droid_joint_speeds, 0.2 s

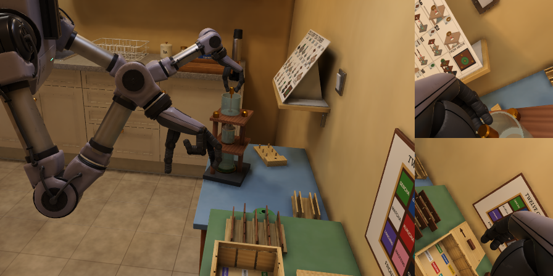R joints 12 16 139 -2 -109 -1, 430 -367 415, 7 -30 -95, 100 -4 8, 90, tips 15 -5 124, 25 99 125, 5 99 125, -11 40 66, -27 38 59. L joints 52 3 68 4 -84 -2, 714 295 398, -1 0 -100, -100 2 1, 20, tips 15 -29 125, 22 -64 126, 5 -63 125, -11 -40 66, -27 -37 59. Torso joints 630. Base. Camera 300 -1056 792, 21 89 -40, 98 -21 5

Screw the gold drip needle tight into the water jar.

[0.00, 0.00, 0.00, 0.00, 0.00, 0.00, 0.07, 0.000, 0.000, 0.000, 0.000, 0.000, 0.000, 0.000, 0.000, 0.000, 0.000, 0.000, 0.000, 0.000, 0.000, 0.000, 0.04, -0.37, -0.30, -1.47, 0.00, 1.85, 0.80, -0.001, -0.005, -0.002, 0.000, 0.000, 0.000, 0.000, 0.000, 0.000, 0.000, 0.000, 0.000, 0.000, 0.000, 0.000, 0.000, 0.000, 0.000, 0.00]
